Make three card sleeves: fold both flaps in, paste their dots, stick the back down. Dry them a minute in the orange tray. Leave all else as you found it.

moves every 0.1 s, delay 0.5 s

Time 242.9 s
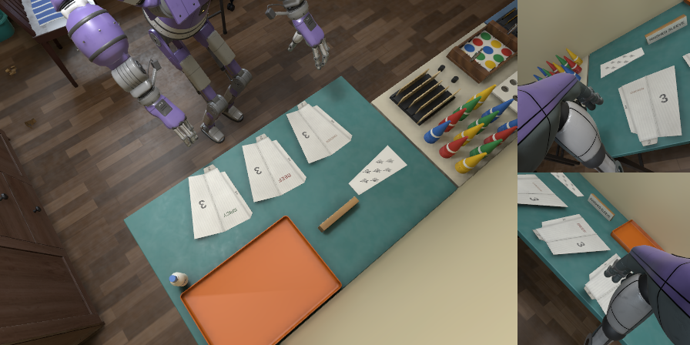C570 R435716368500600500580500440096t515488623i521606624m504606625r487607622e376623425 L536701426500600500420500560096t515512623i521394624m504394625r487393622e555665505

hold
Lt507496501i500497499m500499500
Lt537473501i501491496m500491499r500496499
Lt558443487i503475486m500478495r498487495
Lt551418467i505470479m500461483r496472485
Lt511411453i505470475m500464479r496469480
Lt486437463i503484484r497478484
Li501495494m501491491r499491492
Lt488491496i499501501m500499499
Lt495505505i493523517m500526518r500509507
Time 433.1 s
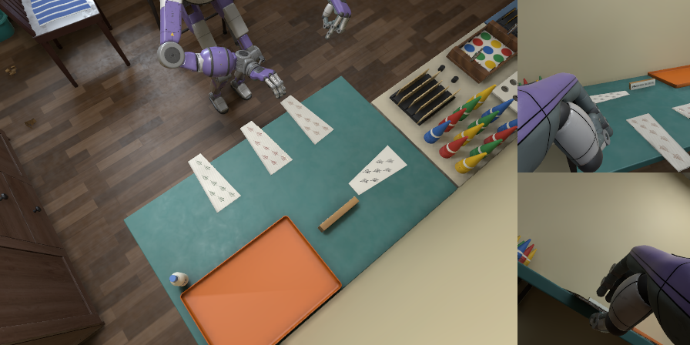C570 R521756426557546432530411465025t515527624i521567625m504567625r488567622e417731453 L559709457474581447442531576000t521456580i518452624m507456574r490460566e574712567

hold
hold
Rt500503500i500498500m500497500r500497500
Rt500506500i500496500m500495500r500495500
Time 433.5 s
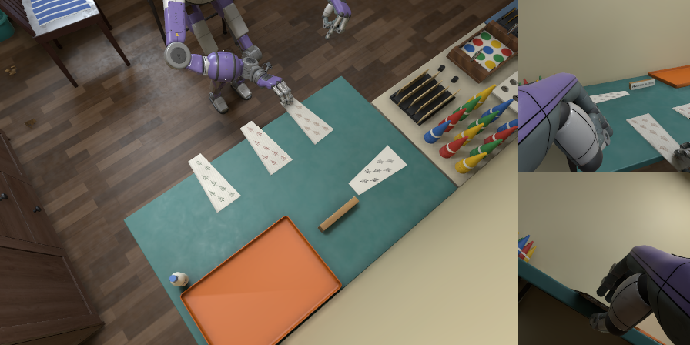C570 R527756420557547432530412464025t515527624i521567625m504567625r488567622e421730453 L559709457473581447442531576000t521456580i518452624m507456574r490460566e574712567

Rm500495500r500495500
Rt500505500i500496500m500494500r500495500
Rt500504500i500496500m500495500r500495500
Rt500504500i500496500m500494500r500495500
Rt500505500i500496500m500494500r500495500
Rt500505500i500496500m500494500r500495500
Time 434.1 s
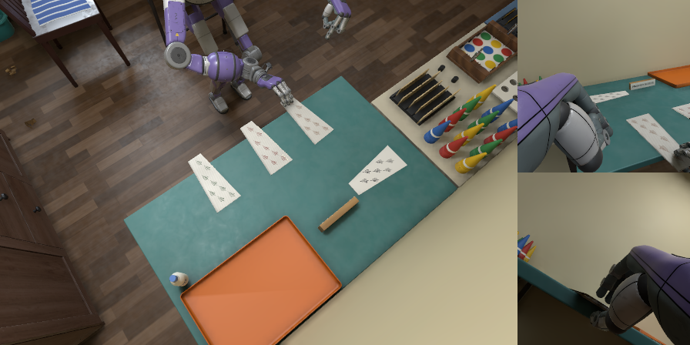C570 R527755420557547432530412464017t515531624i521563625m504563626r488563622e421730453 L559709457473581447442531576000t521456580i518452624m507456574r490460566e574712567

Rt499500500i500495500m500500499r500495500
Ri500495500r500495500
Rt500500499r500499500
Rt501510497i500498499m500495499r500498499
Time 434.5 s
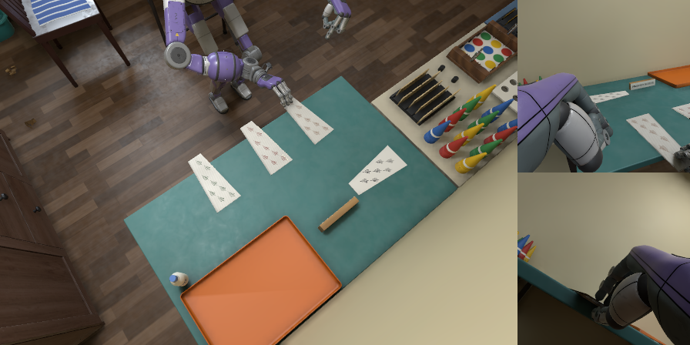C570 R527755420557547432530412464007t515536625i521559625m504557626r488557622e421730453 L559709457473581447442531576000t521456580i518452624m507456574r490460566e574712567

Rt502517494i500495497m500493498r500498499
Rt502521493i499492496m500493498r500497499
R500499500t501519494i499491496m500493497
R500490500t501517494m500492497r501497499
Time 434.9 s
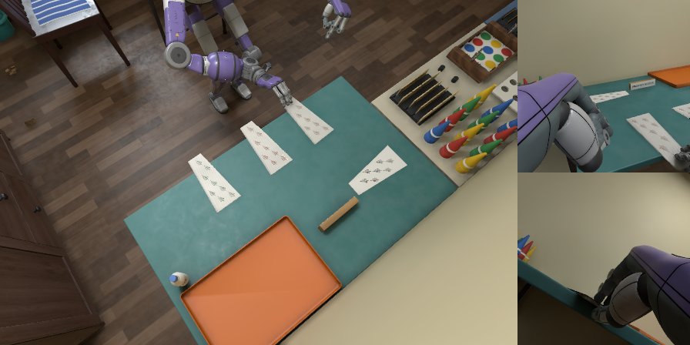C570 R527755420557546432530411464006t515534625i521555626m504557625r487553622e421730453 L559709457473581447442531576000t521456580i518452624m507456574r490460566e574712567

R500479499r501496498
R500468500500499500500e495486491
R500461500499500499500e495484490
R500455500498500497500r500499500e496485491
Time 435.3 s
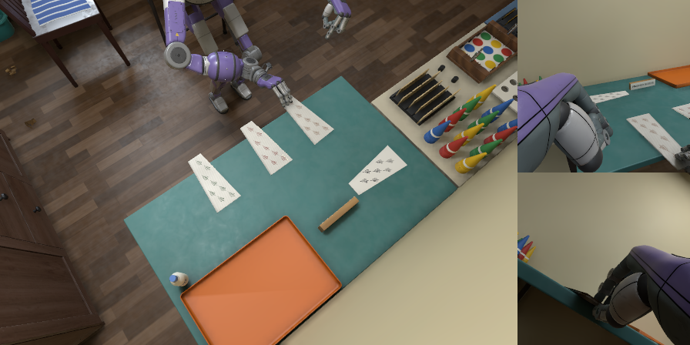C570 R527755420557546432530411465002t515538624i521555625m504556626r487553622e421730453 L559709457473581447442531576000t521456580i518452624m507456574r490460566e574712567

R500452500497500497500e496485492
R500452500496500497500e497484492
R500450500496500496500t501513495i500489496r500498499e499484492
R500451501496500496500e499484492
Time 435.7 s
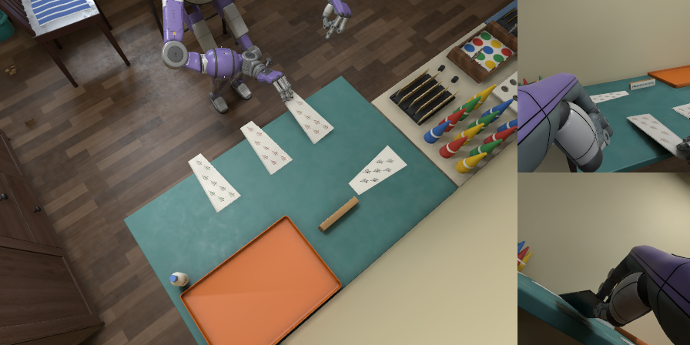C570 R526743420557545432529411466000t516540624i521555625m503553625r488550621e419726450 L559709457473581447442531576000t521456580i518452624m507456574r490460566e574712567

R500451500496500496500e500484492
R500451500496500497500e501484493
R500454500496500497500e502484493
R500472501497500498500
